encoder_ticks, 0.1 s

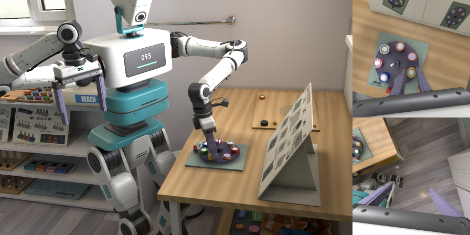R joints 170 83 -131 128 -59 115 -132, 262 -359 304, 0 0 -100, 0 -100 0, 128. L joints 89 14 -103 97 -99 84 -43, 437 48 47, 10 14 -99, 80 -60 -1, 32. Torso joints 334. Base. Camera 1287 -889 748, -68 61 -40, 69 72 -7
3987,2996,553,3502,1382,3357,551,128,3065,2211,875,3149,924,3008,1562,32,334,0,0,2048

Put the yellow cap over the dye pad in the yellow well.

3987,2996,553,3502,1382,3357,551,128,3065,2211,875,3149,924,3008,1562,47,334,0,0,2048
